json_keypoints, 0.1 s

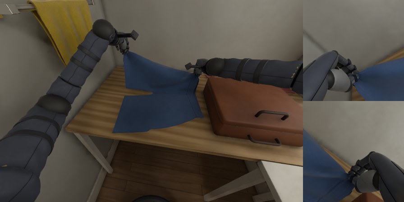R 755 -197 957, 43 -1 -90, 90 -3 43, 0, tips 18 48 121, 21 61 127, 4 53 124, -12 50 122, -28 52 109. L 747 207 1072, 43 1 -90, -90 -2 -43, 0, tips 18 -47 121, 21 -60 127, 5 -53 124, -12 -50 122, -27 -52 109. Base. Head 6 43. Camera 133 8 1297, 73 7 -68, 10 -100 0
{"right": {"points": [703.0, -195.2, 1065.0, 746.1, -196.5, 952.6, 764.1, -197.0, 961.3], "thumb": [18.0, 47.8, 121.1], "index": [21.4, 60.9, 126.9], "middle": [4.0, 53.0, 123.9], "ring": [-12.2, 50.5, 122.1], "little": [-28.0, 52.0, 109.5]}, "left": {"points": [695.0, 205.3, 1180.5, 737.8, 206.5, 1068.0, 755.9, 206.9, 1076.6], "thumb": [17.8, -47.3, 121.2], "index": [21.5, -59.7, 126.6], "middle": [4.5, -53.3, 124.0], "ring": [-12.5, -50.5, 121.6], "little": [-27.2, -51.8, 109.3]}, "base": [0.0, 0.0, 0.000], "head": [0.098, 0.752]}

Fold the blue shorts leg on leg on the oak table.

{"right": {"points": [719.9, -197.3, 1065.3, 763.1, -198.9, 952.9, 781.1, -199.6, 961.6], "thumb": [21.1, 79.3, 100.2], "index": [19.4, 31.6, 113.6], "middle": [4.5, 45.6, 119.8], "ring": [-12.2, 50.4, 122.1], "little": [-27.9, 52.4, 109.5]}, "left": {"points": [711.8, 204.1, 1180.9, 755.6, 204.3, 1068.7, 773.5, 204.6, 1077.5], "thumb": [21.2, -78.5, 101.1], "index": [19.2, -32.0, 113.8], "middle": [4.9, -44.2, 119.6], "ring": [-12.5, -50.4, 121.6], "little": [-27.5, -52.2, 109.3]}, "base": [-14.8, 0.0, 0.003]}
